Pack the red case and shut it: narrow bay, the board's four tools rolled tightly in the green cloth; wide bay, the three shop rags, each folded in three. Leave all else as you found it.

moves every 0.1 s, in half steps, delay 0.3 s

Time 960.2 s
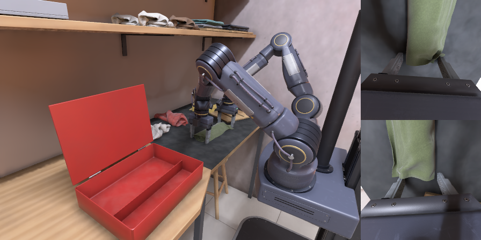C523 R570623520500600500424500565072e627511518 L528623473500600500576500435079e529523406

R491498487
hold
hold
hold
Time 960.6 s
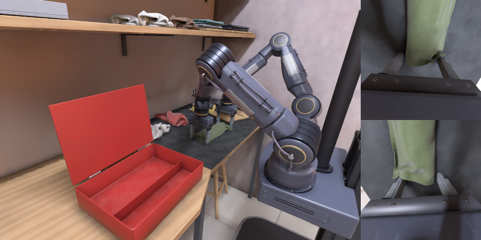C523 R568623517500600500424500565072e626511517 L529623473500600500576500435079e529523406

R502500499500500500492 L502498499500500500489
R499500498
hold
hold
hold
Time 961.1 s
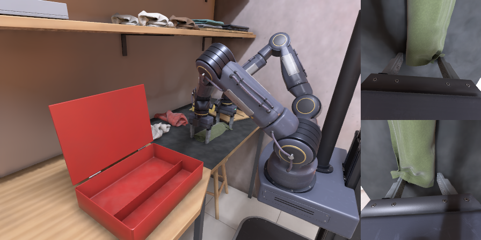C523 R567623516500600500424500565072e625512517 L529623473500600500576500435079e529523406

hold
R502498499500500500491 L502500499500500500490
R501498497
R501498497500500500490 L502498499500500500490
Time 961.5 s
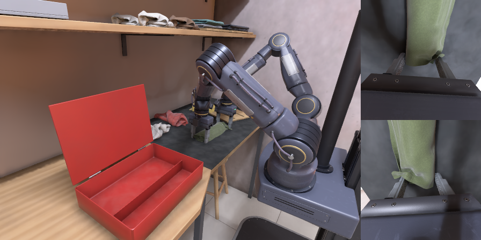C523 R567623516500600500424500565064e625512517 L529623473500600500576500435068e529523406

R499498498
R499498498
hold
hold
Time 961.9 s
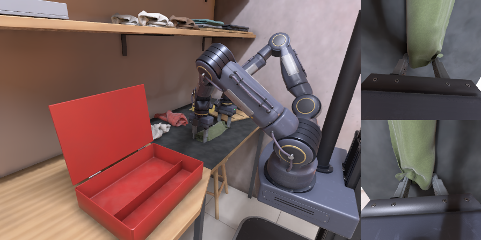C523 R567623516500600500424500565045e625512517 L529623473500600500576500435048e529523406

R501498497500500500491 L500500500500500500490
hold
hold
hold
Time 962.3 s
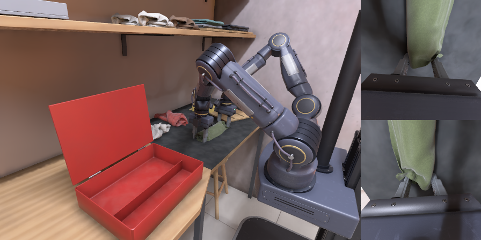C523 R567623516500600500424500565045e625512517 L529623473500600500576500435048e529523406

R500500500500500500492 L502498499501500502490
R499500498
hold
hold
R502498499500500500490 L502498499500500500490
